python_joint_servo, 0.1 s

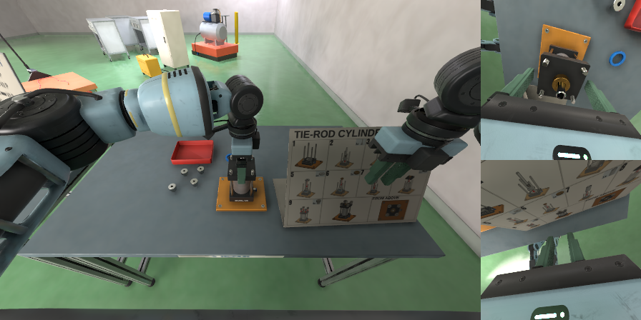R joints 113 64 -68 120 99 -107 -119, 417 -310 220, 0 1 -100, -7 -100 -1, 26. L joints 122 10 -93 81 96 -90 -18, 519 -1 152, 0 0 -100, 100 0 0, 100. Torso joints 414. Base. Head 0 45. Camera 191 0 503, 71 0 -71, 0 -100 0
right.servo_j([1.979, 1.118, -1.185, 2.090, 1.733, -1.871, -2.082])
right.gripper.move(0.026)
left.servo_j([2.132, 0.172, -1.619, 1.422, 1.681, -1.562, -0.321])
left.gripper.move(0.100)
torso.move(0.414)
base.move(0.000, 0.000, 0.000)
head.move(0.005, 0.786)

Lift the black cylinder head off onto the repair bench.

left.servo_j([2.123, 0.173, -1.622, 1.425, 1.672, -1.555, -0.319])
